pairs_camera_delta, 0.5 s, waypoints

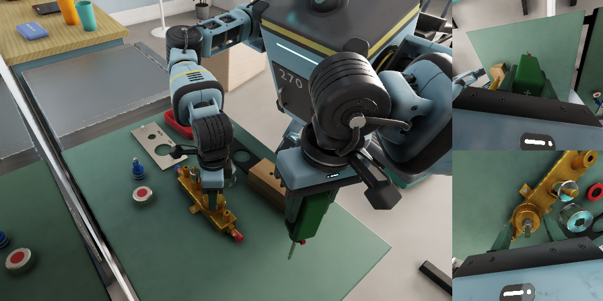R -34 111 748, -3 72 70, -3 -70 72, 62. L 125 91 456, -1 72 70, -96 19 -20, 42. Base. Camera 1517, 2 -72 -69

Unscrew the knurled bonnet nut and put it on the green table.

R: position x=+0 y=+9 z=+8 rotation rx=+0.0 ry=+0.1 rz=+0.0 grip=-22 | L: position x=+0 y=-1 z=-1 grip=-12 | base forward=+0 left=+0 turn_left=+0.0
